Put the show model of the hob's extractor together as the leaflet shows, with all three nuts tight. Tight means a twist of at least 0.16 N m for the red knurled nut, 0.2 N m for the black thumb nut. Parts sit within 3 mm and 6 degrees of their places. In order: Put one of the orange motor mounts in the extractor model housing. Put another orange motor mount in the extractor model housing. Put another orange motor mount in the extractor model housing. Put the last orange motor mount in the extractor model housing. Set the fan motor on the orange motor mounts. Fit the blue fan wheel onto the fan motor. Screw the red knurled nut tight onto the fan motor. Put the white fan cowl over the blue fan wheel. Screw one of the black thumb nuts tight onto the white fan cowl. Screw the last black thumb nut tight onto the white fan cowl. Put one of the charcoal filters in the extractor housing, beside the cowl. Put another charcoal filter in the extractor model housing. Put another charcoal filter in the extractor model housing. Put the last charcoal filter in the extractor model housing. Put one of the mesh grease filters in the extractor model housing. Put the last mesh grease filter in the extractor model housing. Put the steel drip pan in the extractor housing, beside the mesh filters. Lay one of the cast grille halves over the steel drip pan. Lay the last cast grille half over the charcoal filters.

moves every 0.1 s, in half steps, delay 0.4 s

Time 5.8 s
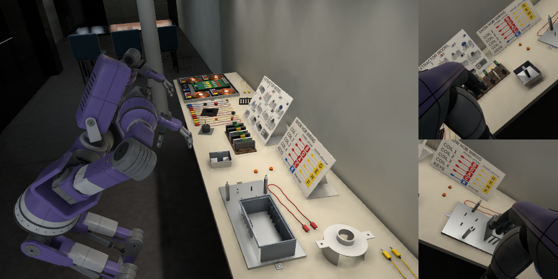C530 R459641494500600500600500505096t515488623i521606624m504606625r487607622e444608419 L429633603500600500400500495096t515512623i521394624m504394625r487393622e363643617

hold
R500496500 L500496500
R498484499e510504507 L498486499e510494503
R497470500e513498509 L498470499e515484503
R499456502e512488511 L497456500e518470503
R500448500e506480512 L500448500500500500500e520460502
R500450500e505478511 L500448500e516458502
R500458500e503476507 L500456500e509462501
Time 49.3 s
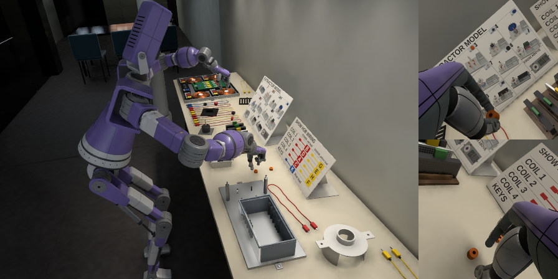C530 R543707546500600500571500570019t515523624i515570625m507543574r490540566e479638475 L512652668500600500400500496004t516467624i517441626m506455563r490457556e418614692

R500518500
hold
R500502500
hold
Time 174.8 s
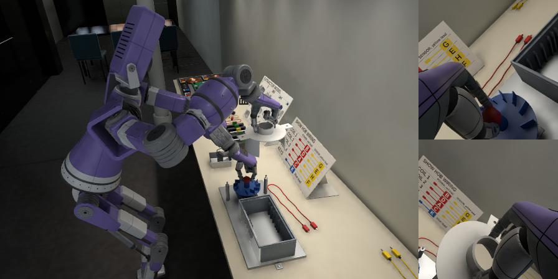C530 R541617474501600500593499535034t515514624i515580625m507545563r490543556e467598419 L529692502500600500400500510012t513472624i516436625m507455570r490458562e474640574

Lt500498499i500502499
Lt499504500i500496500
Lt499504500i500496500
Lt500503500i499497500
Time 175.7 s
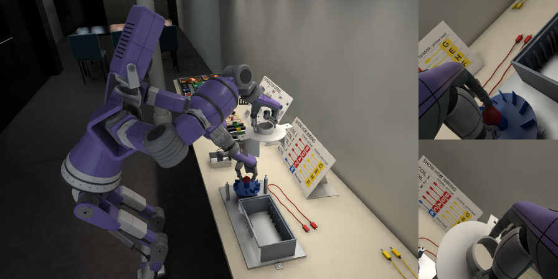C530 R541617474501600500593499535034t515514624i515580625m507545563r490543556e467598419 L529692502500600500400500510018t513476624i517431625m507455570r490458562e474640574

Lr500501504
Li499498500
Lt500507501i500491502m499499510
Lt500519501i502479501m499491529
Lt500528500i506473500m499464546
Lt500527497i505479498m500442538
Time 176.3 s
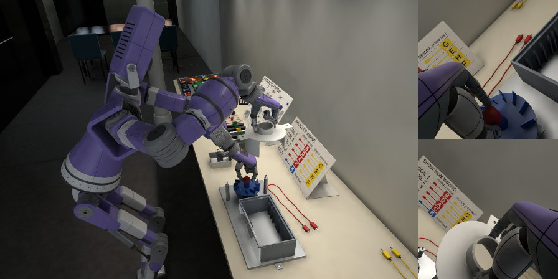C530 R541617474501600500593499536034t515514624i515580625m507545563r490543556e467598419 L529692502500600500400500510019t515477625i516430626m506457574r490460565e474640575

Lt500517497i506488498m501450519
Li503494498m501473504
Lm501490499
hold
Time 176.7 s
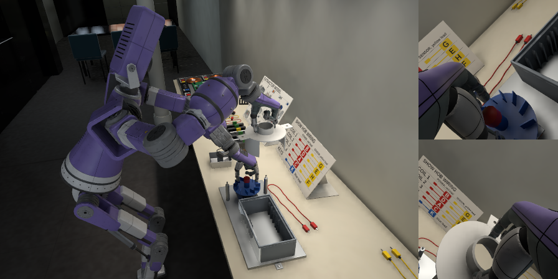C530 R541617474501600500593499536034t515514624i515580625m507545563r490543556e467598419 L529692502500600500400500510053t515495626i518408627m505446607r490460566e474640575

Lt500494501i501503500m500504499
L497498500t500489501i501509500m500511500
L494498501498500499500t500487501i500508500m500512500
Lt500488500i500506498m500512500
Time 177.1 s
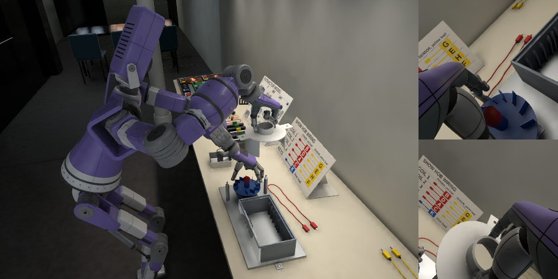C530 R541617474501600500593499535034t515514624i515580625m507545563r490543556e467598419 L529692502500600500400500510096t515511623i523398625m506397626r490460566e474640574

Lt500488500i500507499m500512500
Lt500488500i500510500m500512500
Lt500488500i500512500m500512500
Lt500490500i500512500m500511500
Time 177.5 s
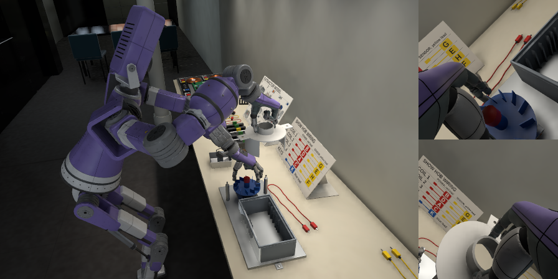C530 R541617473501600500593499536034t515514624i515580625m507545563r490543556e467598419 L528692502500600500400500510080t515501625i524407626m506405625r490460566e474640575

Lt500497500i500506500m500505500
Lt500498500i500505500m500503500
Lt500501500i500501500
Lt500495499i500504499m500504499r500500499
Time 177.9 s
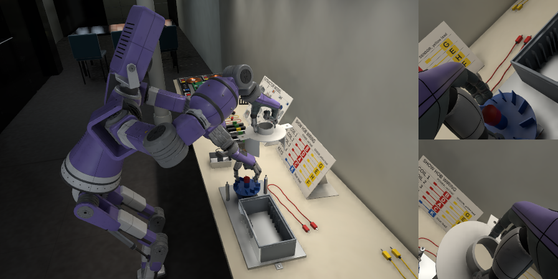C530 R541617474501600500593499535034t515514624i515580625m507545563r490543556e467598419 L528692502500600500400500510052t515486625i524418626m506420625r490460566e474640575

Lt500497500i500502500m500501500r500501500
Lt500494499i500503499m500502499r500500499
Lt500500501i500499500m500499500r500500501
Lt500501500i500499500
hold
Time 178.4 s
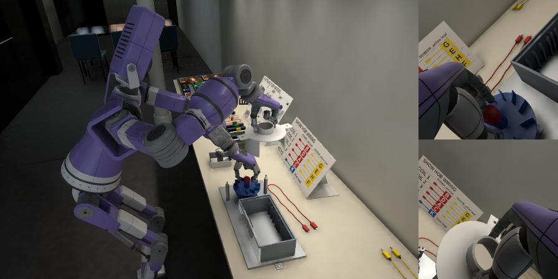C530 R541617474501600500593499536034t515514624i515580625m507545563r490543556e467598419 L528692502500600500400500510039t515481624i524426625m506427625r490460566e474640575

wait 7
Lt500495500i500504500m500504500
hold
Li500504500m500504500
Lt500496500i500504500m500504500
Li500504500m500504500
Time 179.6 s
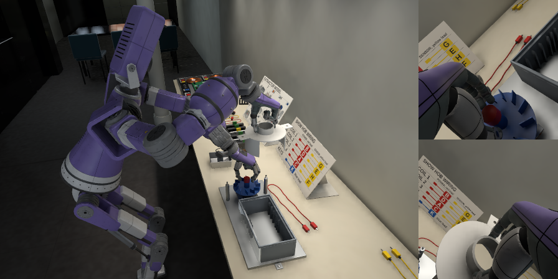C530 R541617474501600500593499535034t515514624i515580625m507545563r490543556e467598419 L528692502500600500400500510037t515479624i524427625m506428625r490460566e474640575

Lt500496500i500504500m500504500
Lt500496500i500499500m500499500
Lt500497499i500502499m500501499
Lt501487496i499507498m500507497r500500498
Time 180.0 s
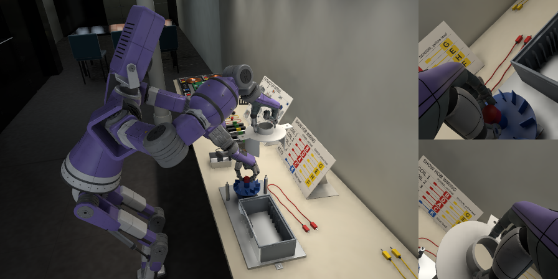C530 R541617474501600500593499535034t515514624i515580625m507545563r490543556e467598419 L528692502500600500400500510027t515474624i524432625m506433625r490460566e474640575

Lt502478492i498513496m500513495r500500497
L500500500500506500500t503475491i498514496m500514495r500500497
L500498500500518500500i498514496r500500497
L500498500500528500500r500500497
L498498499500532500500t502475490r500500497e502490521
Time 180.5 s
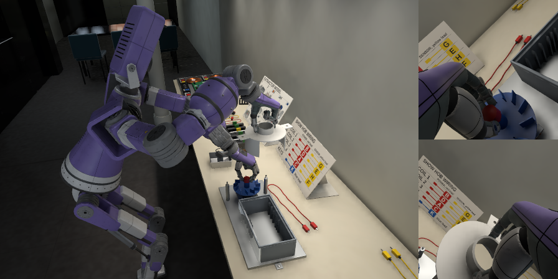C530 R541617474501600500593499536034t515514624i515580625m507545563r490543556e467598419 L528692502500600500400500510021t515470624i524434625m506434625r490460565e474640575

L498500499500534500500r500500497
L498500499500534500500
L498500499499528502500t499476490r500499497
L500498497499520502500
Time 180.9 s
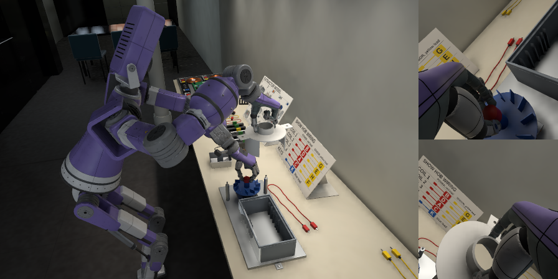C530 R541617474501600500593499536034t515514624i515580625m507545563r490543556e467598419 L528692503500600500403500523019t517469624i524435625m506436625r490460561e474640578

L500498497500514500500
L497500498500512500500t497476491r500499499
L497500498498512499500
L500500500500496500500
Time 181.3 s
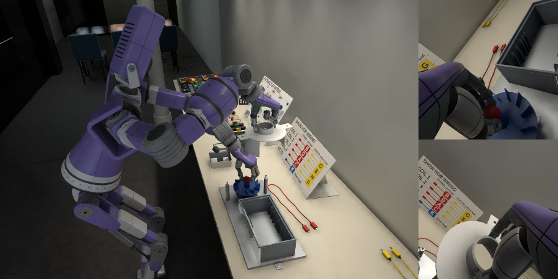C530 R541617474501600500593499536034t515514624i515580625m507545563r490543556e467598419 L528692503500600500410500543019t519469624i524434625m506436624r490459558e474638582

Lt495476491m500511496r500499499
hold
hold
hold
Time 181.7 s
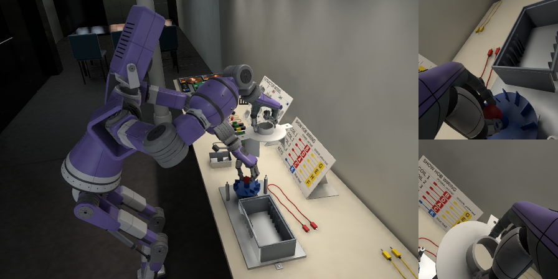C530 R541617474501600500593499536034t515514624i515580625m507545563r490543556e467598419 L528692503501600500413501549019t519469624i524434625m506436624r490458556e474638583

L500500500500512500500
L500500500500522500500
L500498500500526500500t495475490
L500498500500526500500
L498498499500518500500
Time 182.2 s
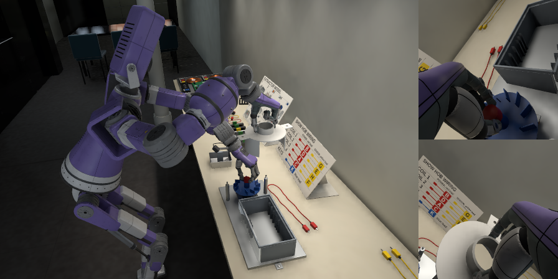C530 R541617474501600500593499535034t515514624i515580625m507545563r490543556e467598419 L528692503500600500411500545019t518469624i524435625m506436625r490457556e474638582

hold
Lt493476490
hold
Lt495482494i499510497m500508497
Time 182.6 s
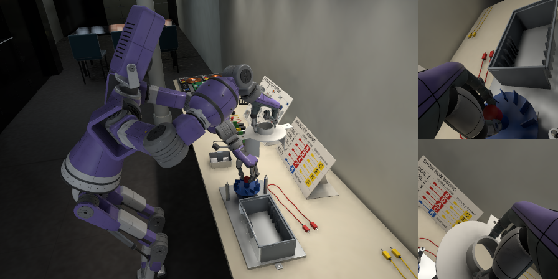C530 R541617474501600500593499536034t515514624i515580625m507545563r490543556e467598419 L529692503501600500419500559019t518469624i524435625m506437625r490457556e474638584

Lt498494498i500503499m500503499
Lt500501500i500499500m500499500
Lt500501500i500499500m500499500
L500500500t500502500i500498500m500498500
L500500500t500502500i500498500m500498500
Lt499506500i500495500m500494500r500501502
